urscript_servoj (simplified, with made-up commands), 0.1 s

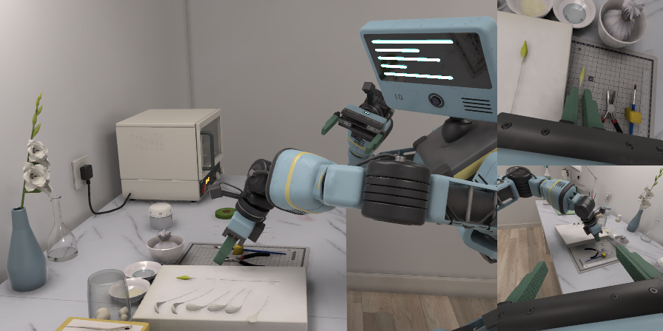R joints 102 33 -23 140 -103 76 8, 418 -52 241, 42 86 -29, 89 -32 34, 110. L joints -28 139 65 94 82 -59 -124, 681 238 43, 52 -3 -85, -2 -100 2, 8. Torso joints 226. Camera 428 1247 513, 18 -95 -25, -98 -17 -3
right: servoj([1.7792, 0.5762, -0.4100, 2.4499, -1.7968, 1.3243, 0.1320])
right: rq_move(0)
left: servoj([-0.4818, 2.4274, 1.1261, 1.6469, 1.4373, -1.0360, -2.1664])
left: rq_move(236)
set_torso([0.226])

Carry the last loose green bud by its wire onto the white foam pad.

left: servoj([-0.5057, 2.4380, 1.1128, 1.6321, 1.4166, -1.0069, -2.1574])
left: rq_move(234)
